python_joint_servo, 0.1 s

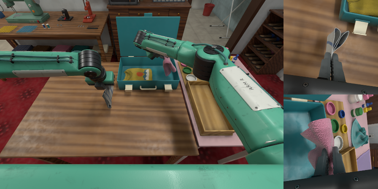R joints 86 0 -100 43 50 -103 36, 797 -149 174, 21 -73 -65, 0 -66 75, 9. L joints 96 46 -103 124 69 -77 81, 537 177 178, 34 0 -94, 0 -100 0, 3. Torso joints 630. Base. Head 0 52. Camera 132 2 634, 62 0 -79, 0 -100 0
right.servo_j([1.493, 0.006, -1.742, 0.756, 0.875, -1.801, 0.635])
right.gripper.move(0.009)
left.servo_j([1.678, 0.810, -1.794, 2.158, 1.202, -1.346, 1.413])
left.gripper.move(0.003)
torso.move(0.630)
base.move(0.000, 0.000, 0.000)
head.move(0.001, 0.901)

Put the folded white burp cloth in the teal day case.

right.servo_j([1.468, -0.012, -1.765, 0.727, 0.849, -1.794, 0.631])
right.gripper.move(0.005)
left.servo_j([1.678, 0.809, -1.794, 2.158, 1.202, -1.346, 1.414])
left.gripper.move(0.000)
